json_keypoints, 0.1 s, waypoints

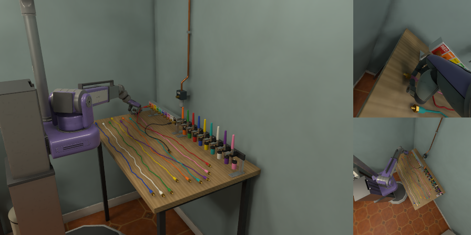R 571 454 8, -3 -6 -100, 97 -25 -1, 0, tips 17 38 104, 19 57 103, 7 32 74, -8 28 67, -17 30 58. Base. Camera -190 -1332 742, 49 79 -36, 85 -53 0
{"arm": {"points": [573.6, 461.5, 127.7, 560.9, 456.3, 8.1, 580.2, 451.2, 7.9], "thumb": [16.5, 37.8, 103.9], "index": [19.4, 57.2, 102.8], "middle": [6.7, 31.6, 74.0], "ring": [-8.0, 28.0, 67.3], "little": [-16.6, 30.4, 57.8]}, "base": [0.0, 0.0, 0.000]}

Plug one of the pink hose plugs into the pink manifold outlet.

{"arm": {"points": [572.9, 459.9, 154.9, 559.1, 455.0, 35.4, 578.5, 450.0, 35.1], "thumb": [21.1, 61.9, 84.7], "index": [24.5, 35.1, 84.2], "middle": [6.7, 31.6, 72.4], "ring": [-8.1, 28.1, 65.4], "little": [-16.3, 30.5, 58.0]}, "base": [0.0, -0.1, 0.000]}
